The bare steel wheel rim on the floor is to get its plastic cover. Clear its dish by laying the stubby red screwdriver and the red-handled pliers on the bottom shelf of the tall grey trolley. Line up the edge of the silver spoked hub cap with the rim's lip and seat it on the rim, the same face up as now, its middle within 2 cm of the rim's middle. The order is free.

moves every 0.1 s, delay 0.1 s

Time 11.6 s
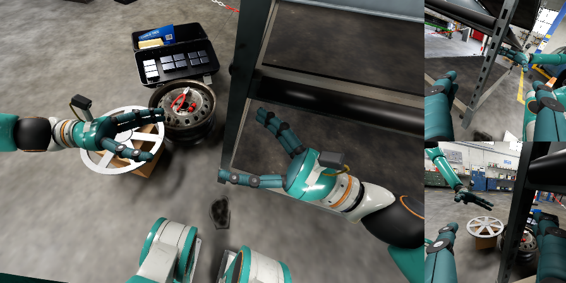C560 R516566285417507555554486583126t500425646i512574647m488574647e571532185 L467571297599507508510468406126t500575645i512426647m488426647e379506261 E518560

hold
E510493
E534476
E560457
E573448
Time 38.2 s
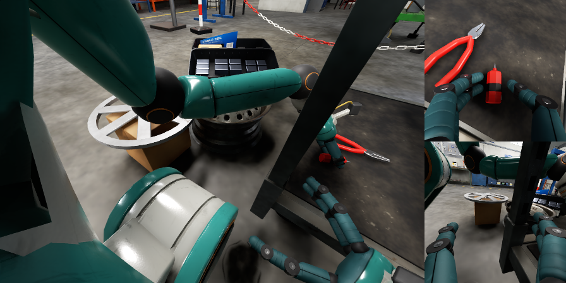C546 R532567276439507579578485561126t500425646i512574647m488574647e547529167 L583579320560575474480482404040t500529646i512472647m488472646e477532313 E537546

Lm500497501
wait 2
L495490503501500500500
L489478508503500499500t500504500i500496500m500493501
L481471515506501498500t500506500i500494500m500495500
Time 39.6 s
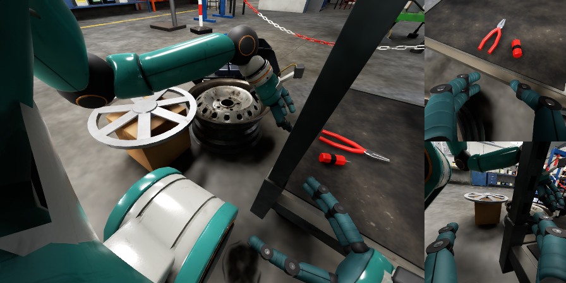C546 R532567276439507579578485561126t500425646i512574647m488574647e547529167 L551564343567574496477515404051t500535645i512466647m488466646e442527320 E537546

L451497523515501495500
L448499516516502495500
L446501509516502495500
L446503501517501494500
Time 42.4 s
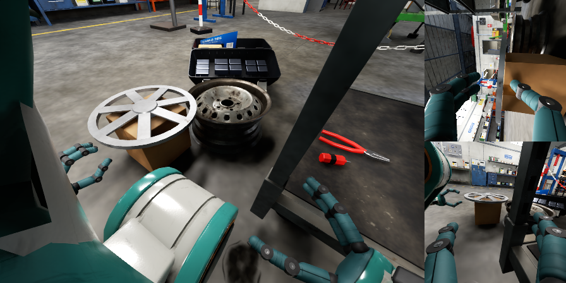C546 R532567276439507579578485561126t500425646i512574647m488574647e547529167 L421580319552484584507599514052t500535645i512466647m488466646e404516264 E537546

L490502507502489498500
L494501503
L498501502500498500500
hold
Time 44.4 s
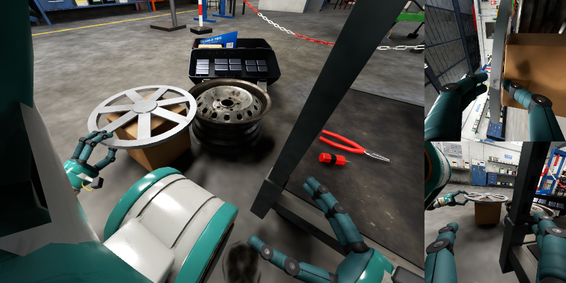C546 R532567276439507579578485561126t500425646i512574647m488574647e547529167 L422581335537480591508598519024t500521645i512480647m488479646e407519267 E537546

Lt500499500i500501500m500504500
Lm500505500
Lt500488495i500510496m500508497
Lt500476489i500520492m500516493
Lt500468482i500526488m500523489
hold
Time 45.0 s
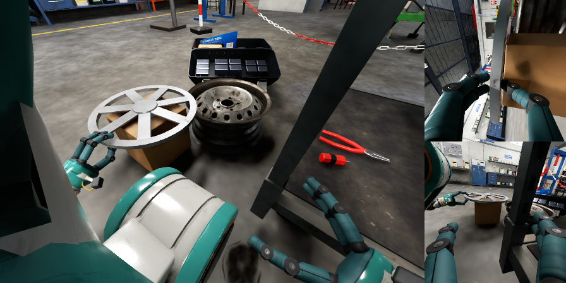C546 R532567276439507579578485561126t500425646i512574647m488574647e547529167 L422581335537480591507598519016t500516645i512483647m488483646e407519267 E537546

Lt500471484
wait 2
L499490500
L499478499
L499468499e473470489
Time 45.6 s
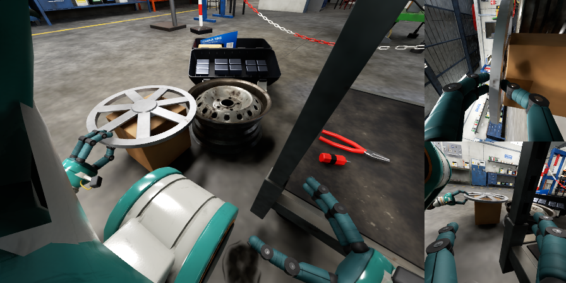C546 R532567276439507579578485561126t500425646i512574647m488574647e547529167 L422578335537480591507598518016t500516645i512483647m488483646e406518266 E537546

L500463499
L500462499
L501461499t500473486i500527487m500526488
L506461502
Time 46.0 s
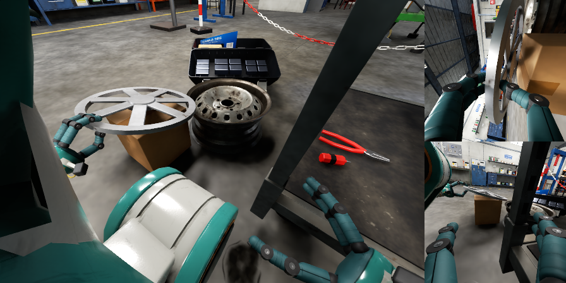C546 R532567276439507579578485561126t500425646i512574647m488574647e547529167 L422563334537482591507598517016t500514643i512481648m488480648e394504260 E537546

L513464505t500476488i500530485m500528486
L525474510
L536485514t500478490i500532484m500529485
L542494517
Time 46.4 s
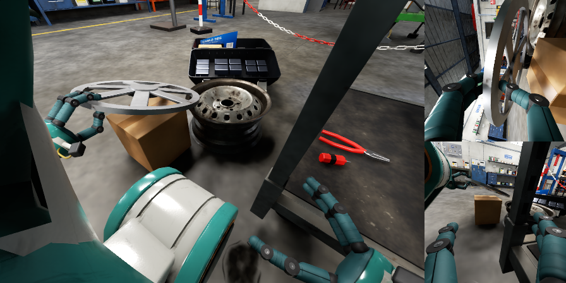C546 R532567276439507579578485561126t500425646i512574647m488574647e547529167 L430551337537482591507598517016t500513642i512480648m488480648e389494257 E537546

L543499518e512524508
L544502519e514526510
L544502519e516527509
L544501518
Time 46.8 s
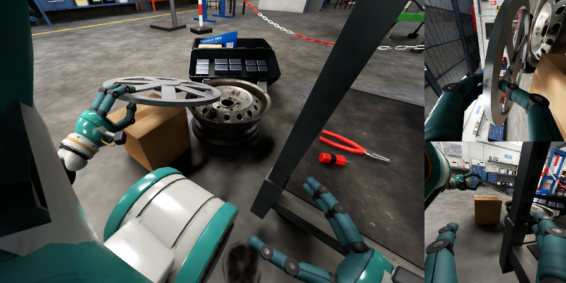C546 R532567276439507579578485561126t500425646i512574647m488574647e547529167 L449551345537481591507598517016t500513642i512480648m488480648e393501258 E537546

L543501518
L543502518
L544501519
L544501518t500479491m500530484
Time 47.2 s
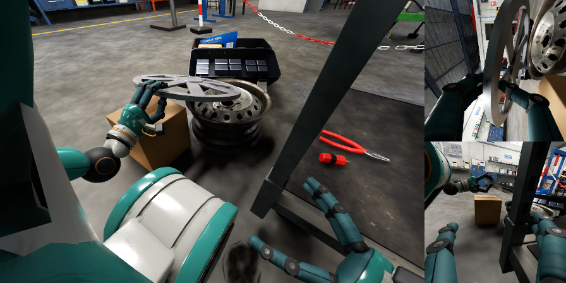C546 R532566276439507579578485561126t500425646i512574647m488574647e547529167 L467552353537481591507598517016t500513642i512480648m488480648e402513261 E537546

L543502518
L542504518e529525516
L540507517e530523518
L535515514e530521519
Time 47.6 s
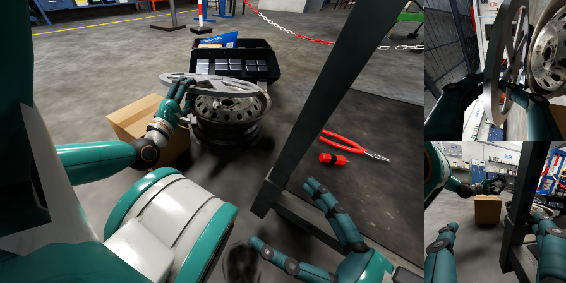C546 R532567276439507579578485561126t500425646i512574647m488574647e547529167 L486553362537481591507598518016t500513643i512480648m488480648e414524266 E537546

L528524511
L518529508
L509531504
L503532501
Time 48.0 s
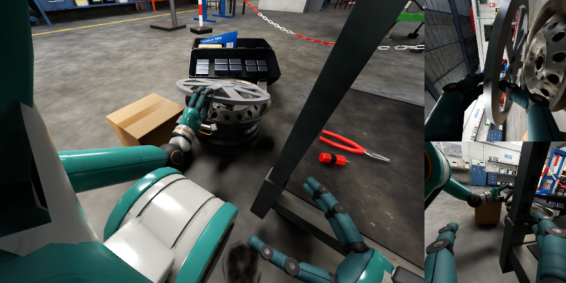C546 R532567276439507579578485561126t500425646i512574647m488574647e547529167 L497564366538481591507598517016t500513643i512480648m488480648e426532273 E537546

L501532500t500479492i500532483m500530484
L500532500
L500531500
L500526500t500475489i500529485m500527486
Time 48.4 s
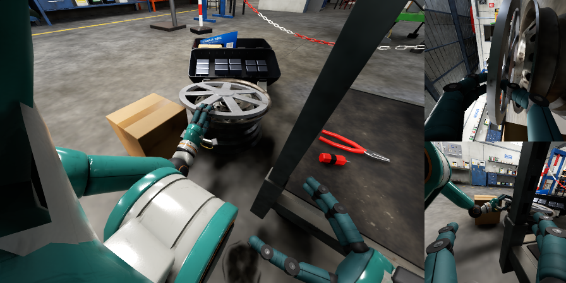C546 R532567276439507579578485561126t500425646i512574647m488574647e547529167 L497579366538481591507598518016t500516645i512483647m488482647e433535279 E537546

L500522500
L499520500t500474488i500526487
L500519499t500480491i500519491m500521490
L500515499t500493497i500507498m500508498
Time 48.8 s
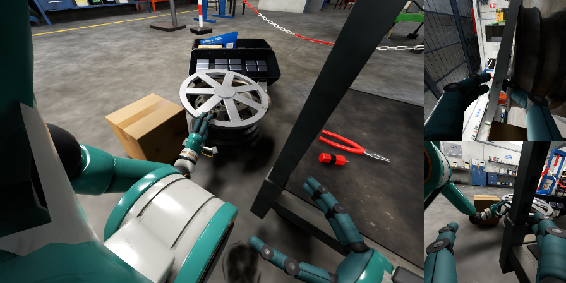C546 R532567277439507579578485561126t500425646i512574647m488574647e547529167 L497587366538479590507598520016t500517646i512485646m488483646e442538285 E537546

Lt500499499i500498501m500497502
Lt500501499i500498500m500496501
Lt500502500i500497500m500496500
Lt500503500i500497500m500495500
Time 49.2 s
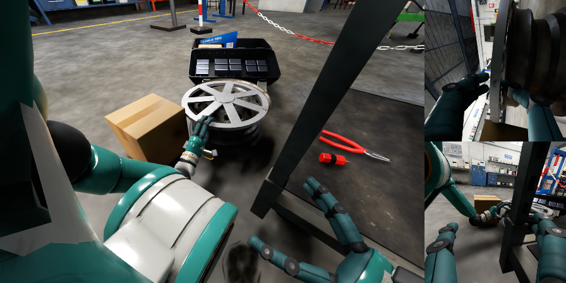C546 R532567276439507579578485561126t500425646i512574647m488574647e547529167 L497589366538480590508598518021t500519645i512481647m488481647e445538286 E537546

Lt500513500i500488500m500488500
Lt500515500i500487500m500488500
Lt500511500
hold
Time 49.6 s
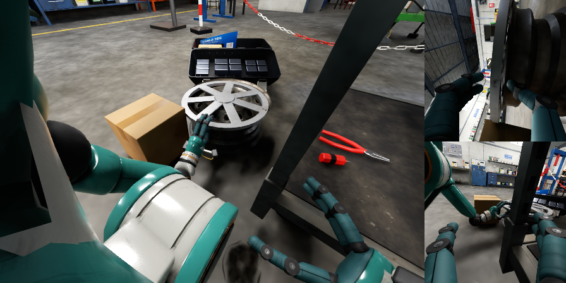C546 R532567276439507579578485561126t500425646i512574647m488574647e547529167 L497589366537480591508598519044t500531646i512470647m488470647e445538286 E537546

hold
hold
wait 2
L497500494496500501500
L494501487492500503500
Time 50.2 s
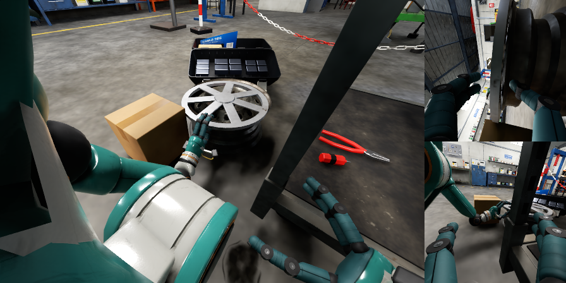C546 R532567276439507579578485561126t500425646i512574647m488574647e547529167 L497589366537481591507598518049t500534646i512467647m488467647e445538286 E537546

L491501480489500505500
L491501478486500506500e467489470
L491504481484500507500
L494507487484501507500
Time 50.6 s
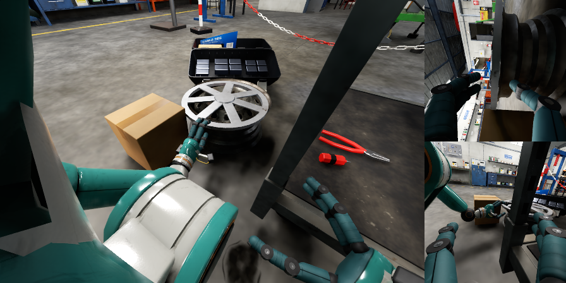C546 R532567276439507579578485561126t500425646i512574647m488574647e547529167 L493590358538501593500600499049t500534646i512467647m488467647e433535275 E537546

L495509491485500507500
L497509494485500506500
L499508499487500505500
L502506505491501503500
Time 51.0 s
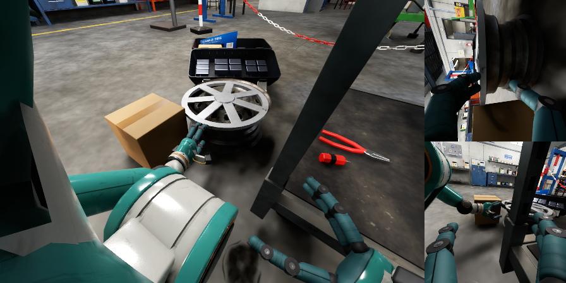C546 R532567276439507579578485561126t500425646i512574647m488574647e547529167 L491595354537525589490597477049t500534646i512467647m488467647e428532264 E537546

L504503511496501502500
L506501515499500501500
L507501516
L508500516
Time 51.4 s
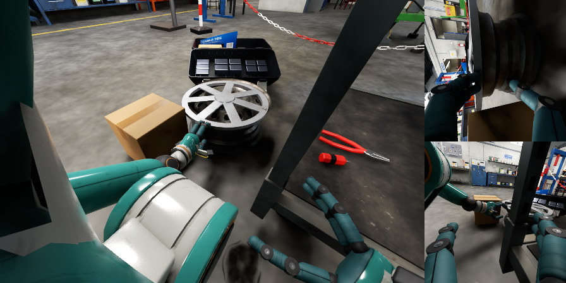C546 R532567276439507579578485561126t500425646i512574647m488574647e547529167 L493596359537531588488595471049t500534646i512468647m488467647e431533262 E537546

L507500517
L507500517
L507500516i500499500
L506500515
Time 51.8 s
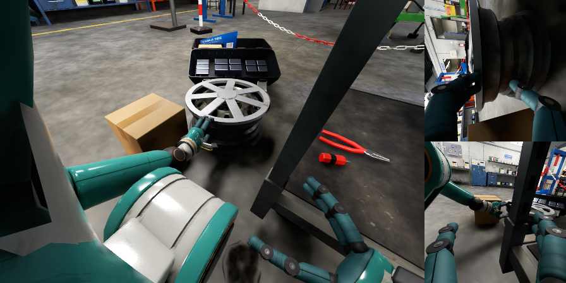C546 R532567276439507579578485561126t500425646i512574647m488574647e547529167 L497596366537531588488595471049t500534646i512468647m488467647e435535266 E537546

L504500509
hold
hold
L497496493t500504500i500496500m500496500
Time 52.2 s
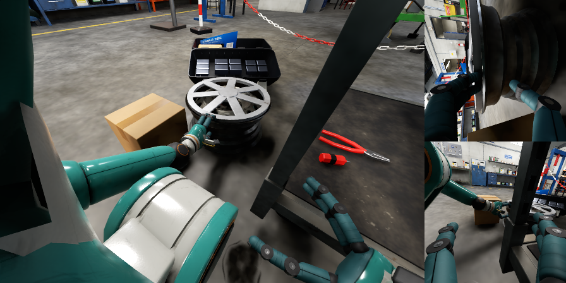C546 R532567276439507579578485561126t500425646i512574647m488574647e547529167 L498596369537531588488595471049t500534646i512467647m488467647e438536269 E537546

L493491485t500513500i500488500m500487500
L487484479499502500500t500515500i500486500m500485500
L484478479498505501500
L482472485497508501500i500494500
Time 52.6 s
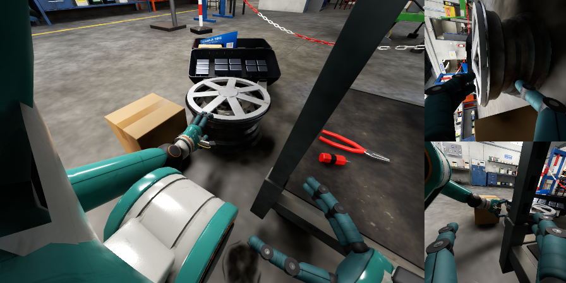C546 R532567276439507579578485561126t500425646i512574647m488574647e547529167 L494591362538533586487595470073t500546646i512456647m488455647e435534261 E537546

L483470494497510501500m500498500
L486474498497510501500e505494479
L491482499498507501500
L496491500499504501500
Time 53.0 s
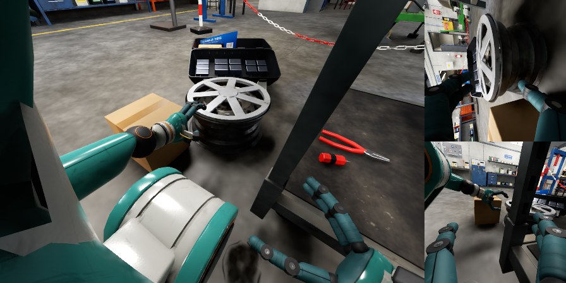C546 R532567276439507579578485561126t500425646i512574647m488574647e547529167 L487580359549537579481593468080t500549646i512452647m488452647e433529249 E537546

hold
L500499500
hold
L500500500
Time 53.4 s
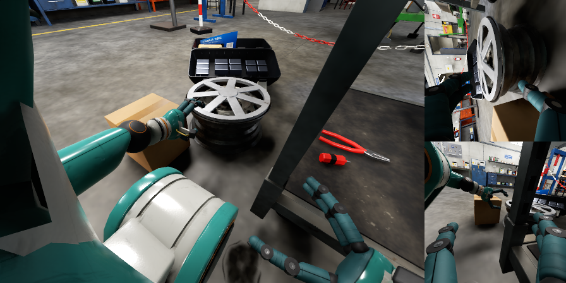C546 R532566276439507579578485561126t500425646i512574647m488574647e547529167 L487578359550538578479592468080t500549646i512452647m488452647e434529248 E537546

hold
hold
hold
hold
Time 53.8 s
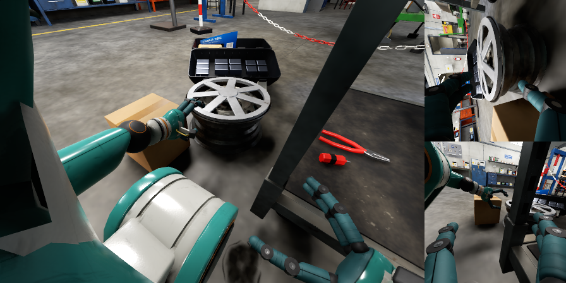C546 R532566276439507579578485561126t500425646i512574647m488574647e547529167 L487578359550538578479592468080t500549646i512452647m488452647e434529248 E537546

hold
hold
hold
hold
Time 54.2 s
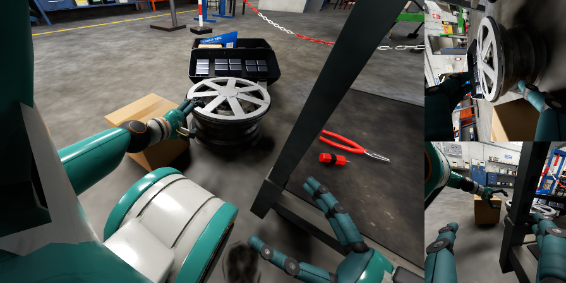C546 R532567276439507579578485561126t500425646i512574647m488574647e547529167 L487579359550538578479592468080t500549646i512452647m488452647e434529248 E537546

done
